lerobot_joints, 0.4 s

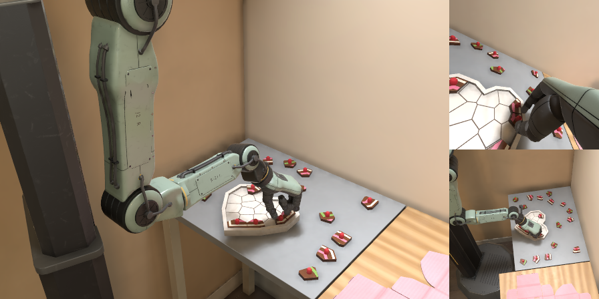R joints -21 -14 102 -19 -55 33, 463 107 854, 0 0 -100, 99 -10 0, 9, tips 19 36 149, 21 77 150, 8 52 82, -13 48 75. Torso joints 823. Camera -115 -803 1719, 35 78 -52, 90 -43 -4
{"j1.pos": -20.9, "j2.pos": -14.2, "j3.pos": 102.2, "j4.pos": -19.0, "j5.pos": -55.2, "j6.pos": 33.1, "grip.pos": 8, "thumb_x.pos": 19.4, "thumb_y.pos": 36.3, "thumb_z.pos": 148.6, "index_x.pos": 20.6, "index_y.pos": 77.0, "index_z.pos": 149.9, "middle_x.pos": 8.4, "middle_y.pos": 52.2, "middle_z.pos": 81.5, "ring_x.pos": -13.3, "ring_y.pos": 48.2, "ring_z.pos": 74.9, "t1.pos": 822.7}

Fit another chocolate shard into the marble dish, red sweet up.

{"j1.pos": -23.6, "j2.pos": -10.8, "j3.pos": 102.1, "j4.pos": -16.3, "j5.pos": -57.8, "j6.pos": 27.8, "grip.pos": 9, "thumb_x.pos": 19.6, "thumb_y.pos": 36.4, "thumb_z.pos": 148.7, "index_x.pos": 20.5, "index_y.pos": 76.8, "index_z.pos": 149.8, "middle_x.pos": 7.9, "middle_y.pos": 52.0, "middle_z.pos": 87.4, "ring_x.pos": -13.3, "ring_y.pos": 48.3, "ring_z.pos": 80.0, "t1.pos": 822.7}
